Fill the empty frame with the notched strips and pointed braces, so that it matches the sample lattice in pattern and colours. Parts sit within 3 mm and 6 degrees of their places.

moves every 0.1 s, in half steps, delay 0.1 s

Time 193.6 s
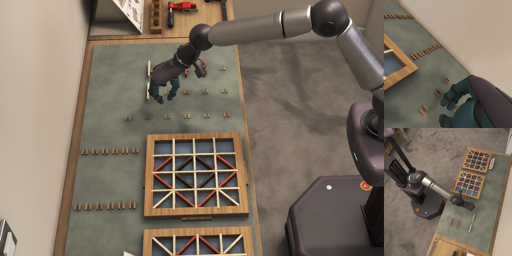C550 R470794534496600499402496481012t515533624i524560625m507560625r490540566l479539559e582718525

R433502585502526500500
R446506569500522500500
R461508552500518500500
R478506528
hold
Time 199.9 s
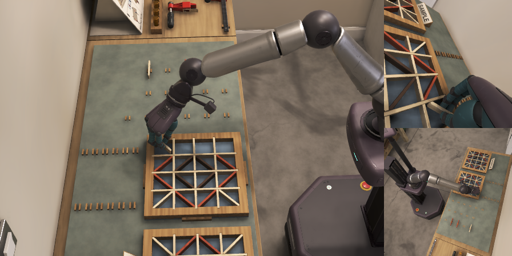C550 R473799489489599502428493431001t514538624i523554625m507555625r490542556l478542551e579720519

R507502497491500492500
R504500501490500490500
R503500505492500490500
R503500505493500493500
R504502503
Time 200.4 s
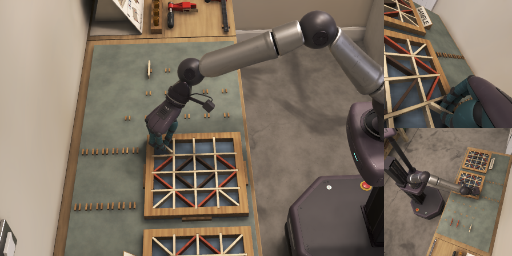C550 R474800488495600496428494431001t514538624i523554625m507555625r490542556l478542551e577722521

R500506502
R498510502498500500500
R498512502
R499512504
R502510502
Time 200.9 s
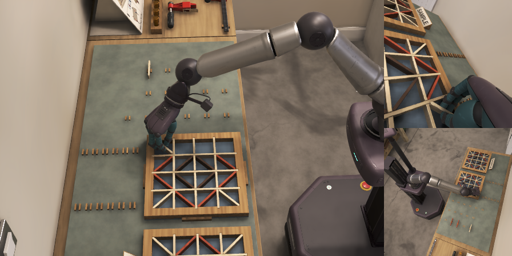C550 R473802489497600494428493431001t514538624i523554625m507555625r490542556l478542551e576724521

R502510502
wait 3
R502498502t502512496i499493497m499494497
Rt501504499i500498499m500498499
Rt500499500i500501500m500501500
R502496502t500497500i500503500m500503500
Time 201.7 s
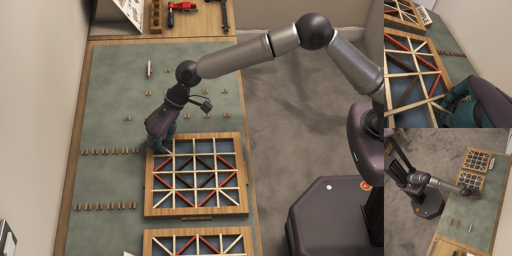C550 R473804489497600494428493431002t514538624i523554625m506555625r490542556l478542551e575724522

R502492500t500496500i500504500m500504500
R502484500i499504500
R502474500t500499500i499504500m500504500r500500501
R504466503t500499500i500502500m500502500r500498503l500498504
R506462520500504500500r500498506l500499503
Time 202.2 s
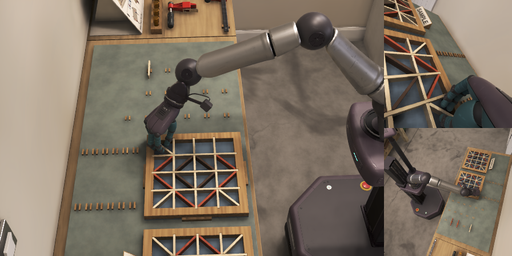C550 R473801489497600494427493432011t514534624i522560625m506560625r490542557l478542551e576723521

R508464540500510500500t501499500i501501500r500499504l501497504
R515472570502516500500r500500503l501499504
R518480593502522500500r500500502l501499504
R521490614502528498500r500500502
R523494625500530498500r500500502
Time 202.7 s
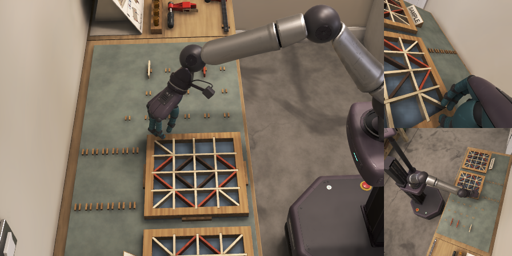C550 R475795502496600495421494439013t515533624i523561625m506561625r490541563l479539558e582717525

R524498629500532498500r500500502l500500501
R526498629502530500500r500500502
R526498629502530500500r500500502
R524498629502532500500
R524500629500532498500
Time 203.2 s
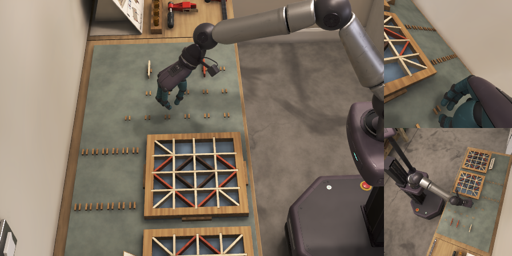C550 R480794530495600497409495460013t515533624i523561625m506561625r490540566l479539559e589714532

R524498629502532498500
R523498631502530498500
R524498629502530498500
R523500623502530500500e500506518
R523502612502528500500
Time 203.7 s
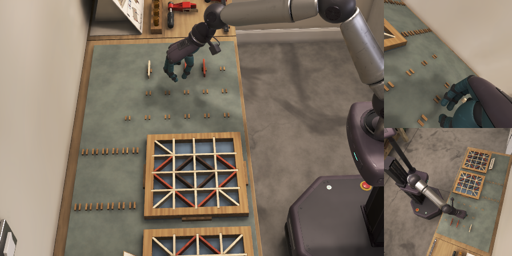C550 R485794559496600499402496483013t515533624i523561625m506561625r490540566l479539559e592714538

R519504591502524500500
R513506568500516500500
R509506538500510500500
hold
hold
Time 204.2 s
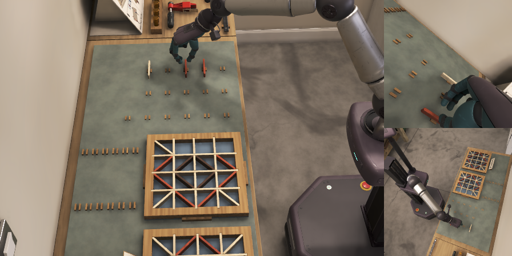C550 R488796576496600499400496497013t515533624i523561625m506561625r490540566l479539559e591715540

R502498498
hold
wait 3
R503496496
hold
hold
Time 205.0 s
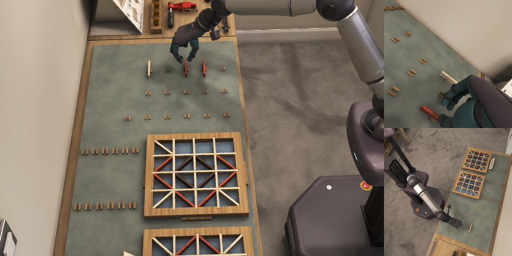C550 R489795575496600500400496497013t515533624i523561625m506561625r490540566l479539559e592715540

hold
R502512498
R502526498
R502538498
R502538500502500500500
R502532498
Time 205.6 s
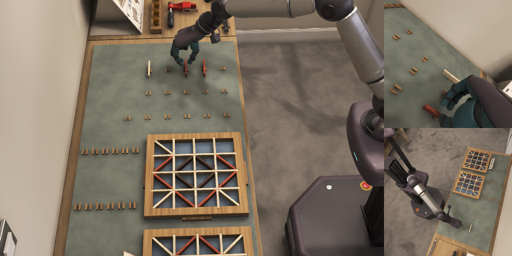C550 R489800575496600500400496497013t515533624i523561625m506561625r490540566l479539559e591716541

R502524498t500504500i501496500m500495500
R502514498
R502506500500500500500t500504500i500495500m500495500
Rt500504500i500495500m500494500
Rt500504500i500495500m500494500
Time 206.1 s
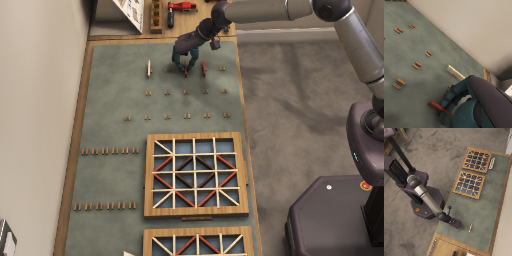C550 R489805575496600500400496497005t515536624i524556625m507556626r490540566l479539559e590717542

Rt500499500m500500499
R502498500t500507498i499497499m499497498r500500499
R502494500t501514495i498495497m499494496r500500497l500501498
R502484500t502519493i498493497m499492496l501500497
R502472498i498493497r500500497l501501497
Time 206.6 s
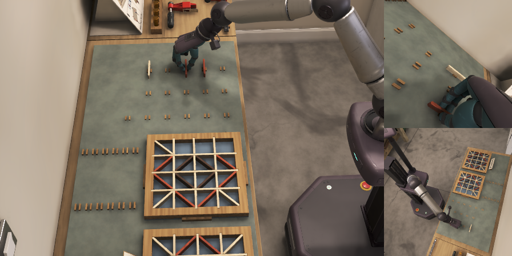C550 R489804575496600500400496497002t515537624i524554625m506554625r490541564l479539558e590717542

R501462496i498492497m499491496r500500497l501501498
R502458480500504500500r500500497l501500498
R502458460500510498500r500500497l500500498
R502466429502518498500
R500478406504526499500r500501497l500500498
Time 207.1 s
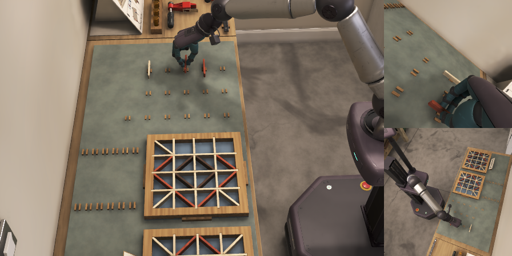C550 R489796571497600501400497501001t515538624i524555625m505554625r490540560l479540554e592713535

R502490386504530499500
R502496376504532499500r500501498l500501498
R503498372504532499500
R501500370504534499500t501516494i498491496m500492496r499501498
R501500372504534499500
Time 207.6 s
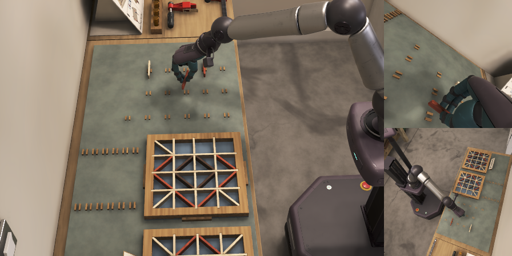C550 R489795546498600504403497524001t515538624i524555625m505554625r490541557l479541552e593708509

R499498369506534499500r499501499l500501499
R501498370506534499500e506530356
R501498368504534499500e507540361
R501498370504534499500e506548373
R501498372504534499500
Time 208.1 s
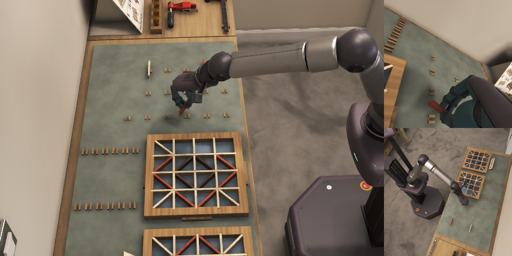C550 R488795518501600508412497548001t515538624i523554625m506554625r490542556l478542551e594714479

R499502378504534499500
R499506388504530499500
R501512411502524498500
R503516433502518498500
R503512464
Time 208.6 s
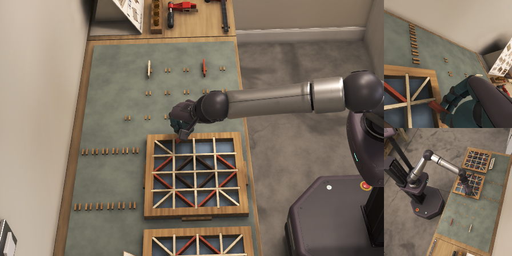C550 R488796493504599511425496566001t515538624i523554625m506554625r490542556l478542551e595725462

R501506484500504500500
hold
hold
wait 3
R501498504
hold
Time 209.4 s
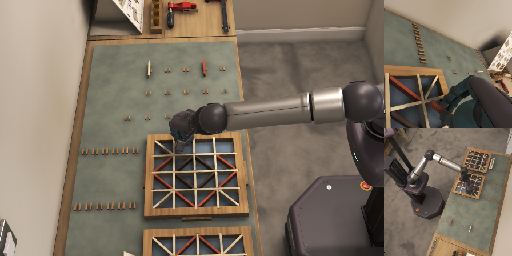C550 R488797489504599511427496569001t515538624i523554625m506554625r490542556l478542551e594726461

hold
hold
R502500502
R500504502502498500500
R500508502502496498500
R500510500502496498500
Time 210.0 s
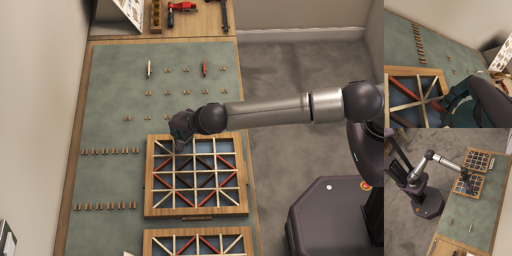C550 R488798490504599512427495568001t515538624i523554625m506554625r490542556l478542551e594727461

R500510500
R498506498497498504500
R496504497493500507500
R500500498490500510500
R504500501490500510500
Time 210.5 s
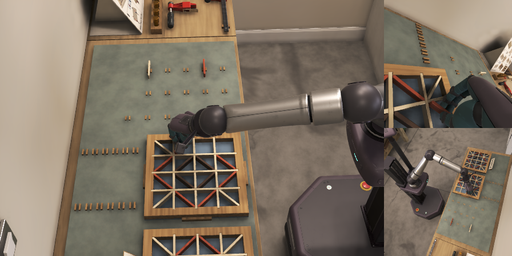C550 R487800489502600509426495567001t514538624i523554625m506554625r490542556l478542551e594726461

R506500501492500509500
R504500501493500505500
R504504503495500503500
R501508504
R503510505
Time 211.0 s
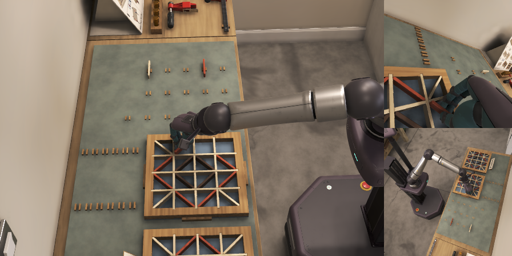C550 R487801489497600505426495567001t514538624i523554625m506554625r490542556l478542551e596725462

R503512505
R503512505
R503510505
R502506502
hold
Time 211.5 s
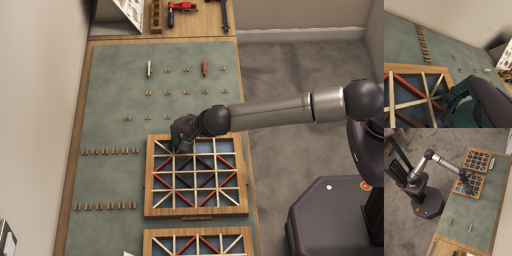C550 R488804489497600505426495567001t515538624i523554625m506554625r490542556l478542551e595725461

hold
Rt501513495i499494498m500494497
R502498502t500504499i500498499m500498499
Rt500499500i500501500m500501500
Rt500497500i500503500m500503500
R502492502t500496500i500504500m500504500
R502486502
R502474502t500499500m500504500
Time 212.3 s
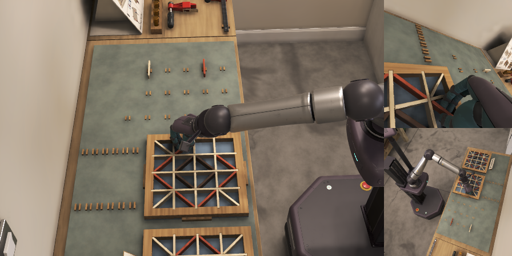C550 R488803489498600505426495567009t515534624i524558625m506558626r490542556l478542551e595725461

R503466505i500502500r500498503l500500503
R506462520500494500500t501500500r500498506l500499503
R510464541500490500500m500501500r500499505l501498506
R514472572500482500500t500499500r500500503l501499503
R520480596500476500500r500500502l500500503
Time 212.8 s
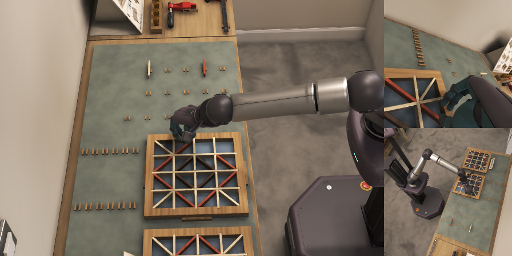C550 R489796495497600505423495563012t515534624i524560625m506561625r490541562l478540556e598719467

R524490615498472500500r500500502l500500502
R526494625498470500500r500500502
R526498629498468500500r500500502
R525498631500468500500r500500502l501500501
R527498632500466500500
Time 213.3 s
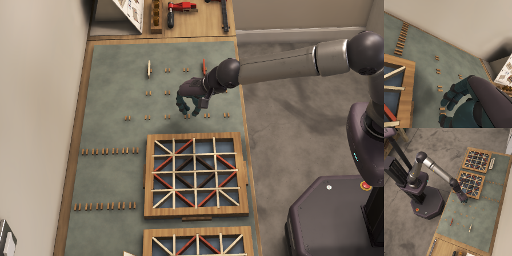C550 R494795522497600503410496544013t515533624i524560625m506561625r490540565l478540558e599707489

R527498632500466500500r500500502l500499501
R527496632498466502500l500499501
R527496632498468502500
R527496634498468502500
R527498632500468500500
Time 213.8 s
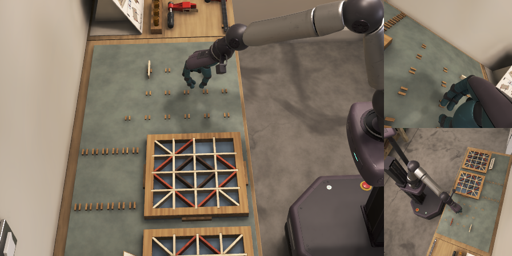C550 R499794550497600501402496520013t515533624i524560625m506561625r490540566l478539560e602703518

R526500627500468500500
R524502617500470500500e501520590
R520506596500476500500
R517508571500482500500
R510506541
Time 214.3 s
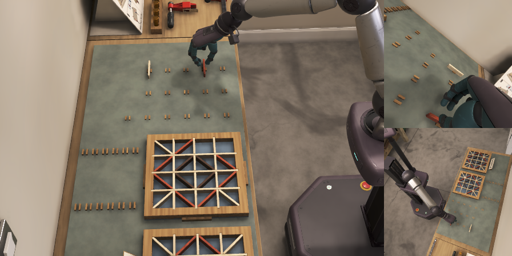C550 R504795574497600500400497499013t515533624i524560625m506561625r490540566l478539560e603707537

hold
hold
hold
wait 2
R503498496
hold
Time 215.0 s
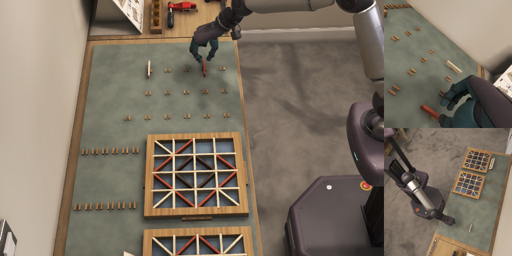C550 R505796576497600500400497498013t515533624i524560625m506561625r490540566l478539560e602708539

hold
hold
R502500498
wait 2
R500512500
R500524500
R500536500
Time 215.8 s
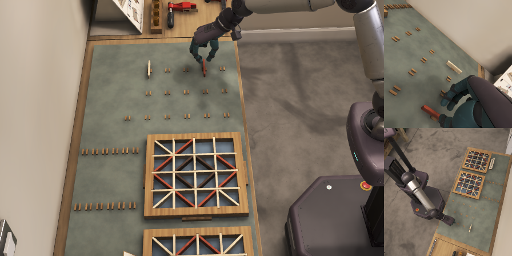C550 R504797576497600500400497498013t515533624i524560625m506561625r490540566l478539560e602708539

R502536500
R502532498500498502500
R502522498t500504500i500496500m500495500
R502514498
R502506500t500504500i500496500m500495500
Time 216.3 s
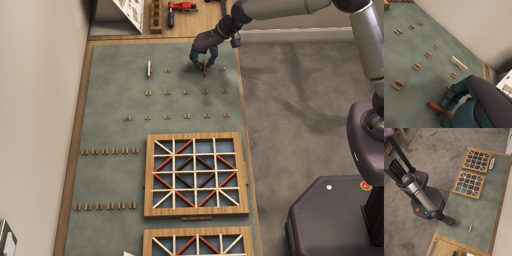C550 R504804576496600500400496497009t515534624i524558625m506558626r490540566l478539560e601710542

R502502500t500504500i500495500m500494500
Rt500504500
Rt500499500m500500499
R502500498t501507498i499498499m500497498r500500499l501500499
R502494498t501514495i498495498m499494496r500500497l501500497
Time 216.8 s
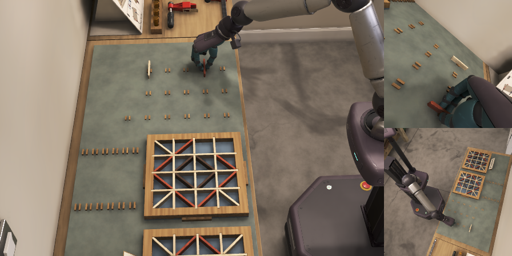C550 R504805576496600500400496497004t515536625i524554626m506555626r490540566l478539560e601710543

R502484498t502519493i498493497m499492496
R502472500m499492496r500500497
R503462496i498492497m500491496r500500497l501500497
R502458480500496500500
R502458460500490500500r500500497
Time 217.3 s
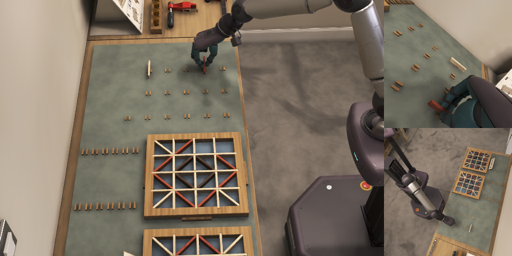C550 R504800575496600500400496497001t515538624i523555625m506554625r490540562l479539556e602708540

R501466431502482500500r500501497l500500498
R500478406504476501500
R500488386504472503500r500501497l500501498
R500496376504468503500
R500498374504468503500
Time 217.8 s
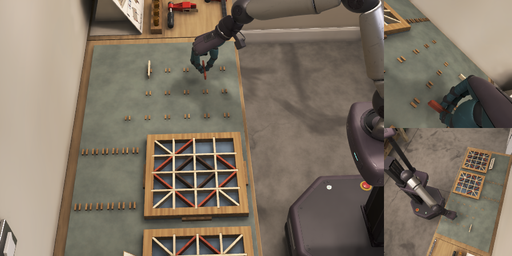C550 R504795557495600501402495481001t515538624i523555625m507554625r490541558l479540553e606704534

R501498372504466501500r500501498l500501499
R501498370504466501500
R501498370504466503500
R501500372504466503500t501516494r499502499l500501499
R501500372504466503500
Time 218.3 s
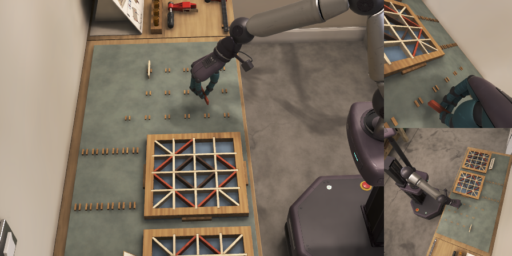C550 R503795529493600503410495457001t515538624i523555625m507554625r490542556l478541551e607702529

R501500372502468502500
R503498372502468502500
R501500378504468503500
R501504388504470503500e479506473
R502510409502476502500
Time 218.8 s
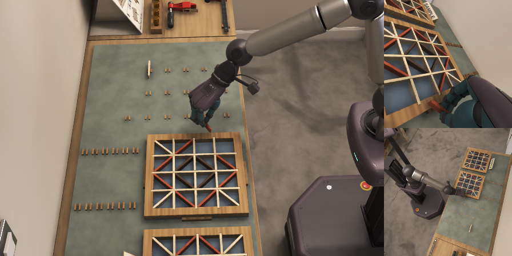C550 R503795501490599504424495435001t515538624i523555625m507554625r489543556l478542551e604703524

R501514433502482500500
R501510462
hold
hold
hold
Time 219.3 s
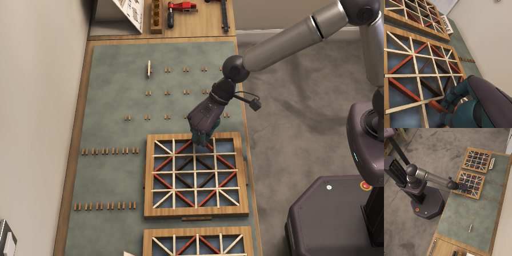C550 R503797489490599504431496428001t515538624i523555625m507554625r489543556l478542551e601704522

R502500502
hold
R502500502
R501500504
hold
hold
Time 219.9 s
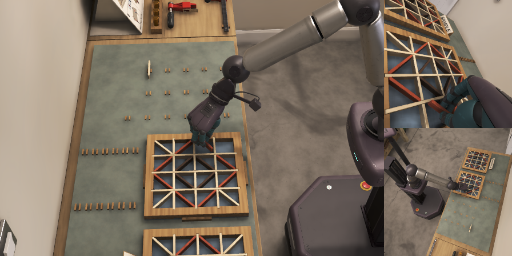C550 R503797490490599504431496428001t515538624i523555625m507554625r489543556l478542551e601704522

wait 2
R502502500500494502500
R502506500500490502500
R502510500
R502512498
R505508497496500497500
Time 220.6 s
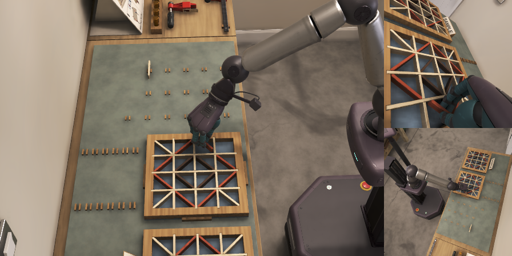C550 R503799490489599504434495425001t515538624i523555625m507554625r489543556l478542551e600705524

R507504497493500493500
R506500501492500490500
R504500503492500490500
R503502505491500492500
R503502505
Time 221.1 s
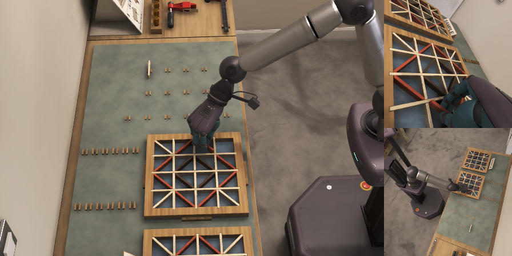C550 R504800489494600499434495425001t515538624i523555625m507554625r489543556l478542551e598706525

R502506502496500497500
R500510502
R500514502
R499514504
R499512504
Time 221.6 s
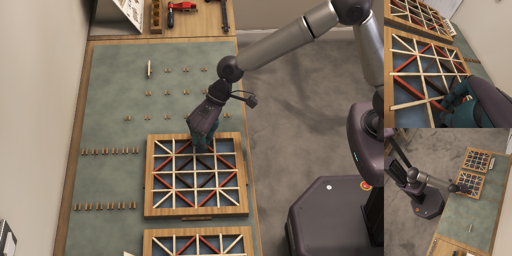C550 R503802489496600497434495425001t515538624i523555626m507554625r489543556l478542551e596707526

R502510502
R502508502
hold
hold
R502498502t500512496i500494498m499493497
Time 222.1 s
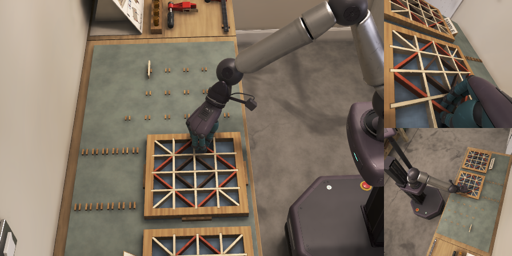C550 R503804490496600497434495425002t515538624i524555626m507555626r489543556l478542551e596708527

Rt500504499i500498499m499498499
Rt500499500i500501500m500501500
R502496502t500497500i499503500m500503500
R502492500t500495500i499505500m501504500
R502486500
R502474500t500498500m500504500r500499501l500499501
R499466504i501501500r500499502
R493462517500504500500m499502499r500498506l500499504
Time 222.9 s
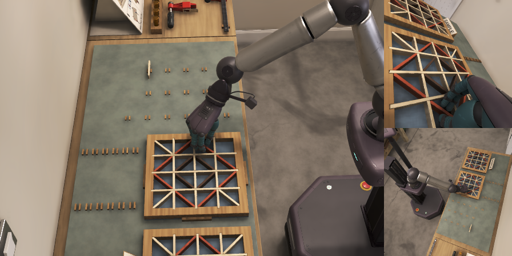C550 R503801490496600497434495425012t515533624i523560626m507560626r490543556l478541551e597707526

R483466533500510500500r500499504l501497505
R470472559500516500500m499500500r500499507l501499506
R460480582500522500500
R450488598500526500500r500499503l500501503
R444496607500530498500r500500502
